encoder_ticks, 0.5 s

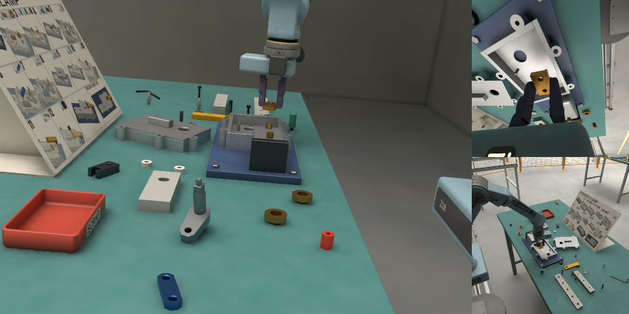R joints 38 31 27 108 -33 53 -93, 513 -146 95, 0 0 -100, -98 20 0, 23. Torso joints 505. Base. Camera 571 902 317, 1 -95 -31, -100 -4 8
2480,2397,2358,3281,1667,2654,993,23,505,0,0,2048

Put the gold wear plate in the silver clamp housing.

2458,2434,2373,3304,1634,2600,950,14,506,0,0,2048
